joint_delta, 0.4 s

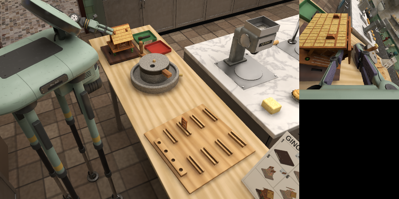R joints -84 65 35 86 67 100 -6, 651 319 197, 59 -69 -41, -28 -65 70, 33. Torso joints 619. Base. Camera -289 -984 1045, 51 52 -69, 68 -73 -5

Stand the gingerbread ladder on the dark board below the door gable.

R493511493484490514506499 B500500500
